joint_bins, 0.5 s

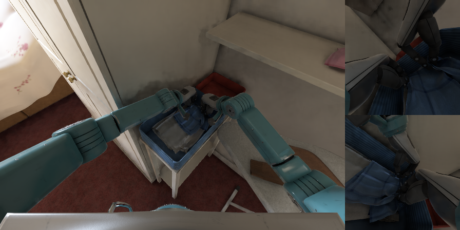R joints 25 21 -30 93 23 -57 8, 535 -146 870, 12 5 -99, 92 38 13, 0, tips 12 40 125, 22 49 125, 2 50 126. L joints 54 1 -71 53 24 -24 31, 590 -89 868, 24 -24 -94, -77 54 -33, 0, tips 20 -45 123, 20 -58 124, 5 -48 124. Torso joints 381. Base. Head 0 54. Camera 117 0 1427, 58 0 -81, 0 -100 0

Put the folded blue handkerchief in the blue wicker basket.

123 112 141 124 97 117 166 0 128 128 128 128 128 128 128 128 128 130 122 124 115 132 139 123 0 128 128 128 128 128 128 128 128 128 128 128 128 128 128 128
